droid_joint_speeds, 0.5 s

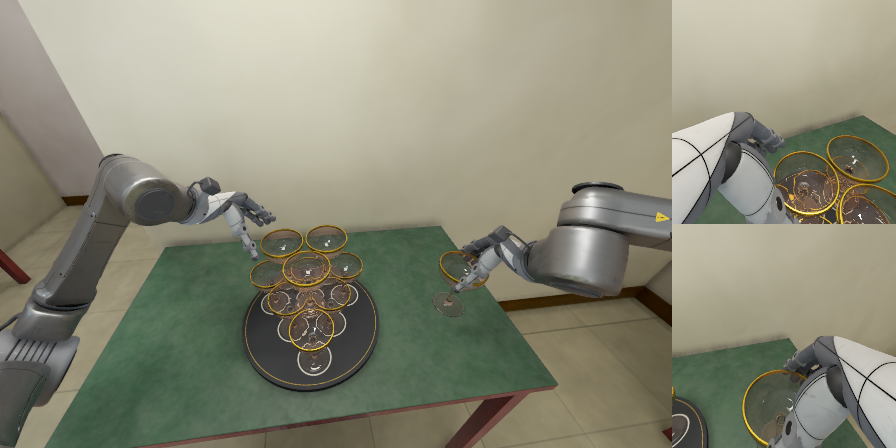R joints 75 83 -73 128 -128 57 -68, 561 -220 249, 21 45 -87, 91 -42 0, 89, tips 10 -2 135, 25 106 137, 6 101 135, -11 101 132. L joints 31 48 3 119 -118 89 -125, 566 215 302, 7 -53 -84, -99 -13 0, 104, tips 9 10 133, 25 -111 135, 7 -113 135, -11 -113 132. Torso joints 665. Base. Camera 142 9 659, 80 9 -60, 11 -99 0

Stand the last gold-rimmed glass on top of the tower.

[0.43, -0.35, 0.16, -0.04, 0.36, 0.47, 0.07, 0.27, -0.002, -0.001, 0.000, 0.000, -0.002, 0.002, 0.000, 0.000, 0.000, 0.000, 0.000, 0.000, -0.37, 0.17, 0.43, 0.18, 0.08, 0.04, 0.08, 0.00, 0.000, 0.000, 0.000, 0.000, 0.000, 0.000, 0.000, 0.000, 0.000, 0.000, 0.000, 0.000, 0.002, 0.000, 0.000, 0.000]
